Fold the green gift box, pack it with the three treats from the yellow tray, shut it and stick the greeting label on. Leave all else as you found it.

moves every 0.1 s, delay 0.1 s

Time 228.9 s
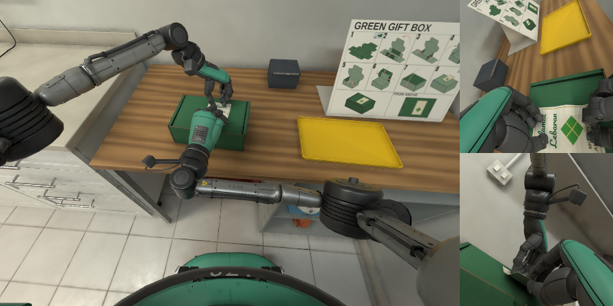C555 R491593345521556580514417554000t515540624i521551626m504553624r487549621l472550609e561587279 L496598367498600494406496467017t515470625i521438625m504438624r487436621l472434609e423547297 E500549

Rt500499500i500501500m500501500r500501500l500501500 Li501497501m500496502
R500500500t500499500r500502500l500502500 L499505500
Rt500498500i500503500m500503500r500503500l500503500 Lm500495503
Rt500497500i500503500m500503500r500503500l500503500
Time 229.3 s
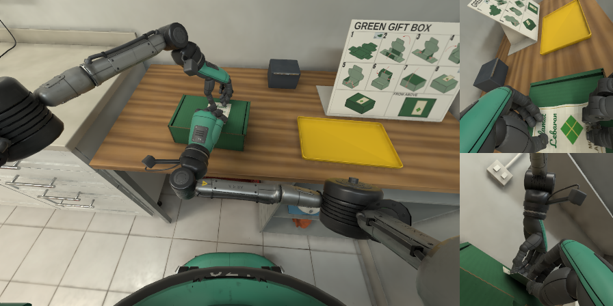C555 R491593345521556580514417554000t515539625i521553626m504554624r487550621l472551609e561587279 L496598367498600494406496467017t515470625i521437625m504438624r487436621l472434609e423547297 E500549

Rt500494500i500507500m500506501r500507500l500507500 Lm500495503
Rt500489499i500511500m500509501r500508500l501511500 Li500497501m500494503
Rt500489499r500509500l500511500
R499499500t500491499r500508501l500509500 Li500496501
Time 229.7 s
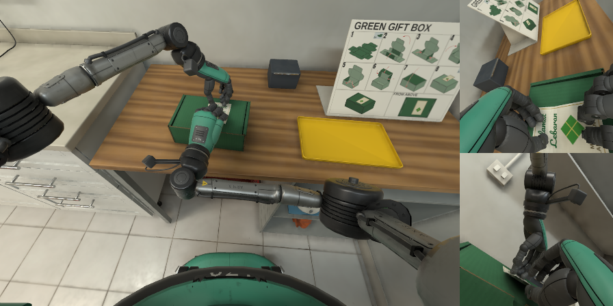C555 R491594345521556580514417554016t515531624i521562626m504562625r487558621l472560609e561587279 L496598367498600494406496467017t515470625i521438625m504438624r487436621l472434609e423547297 E500549

Rt499494499r500506501 L499506499m499493503
hold
R499499498t499498500 Li500495501m499492504
Rt499500500
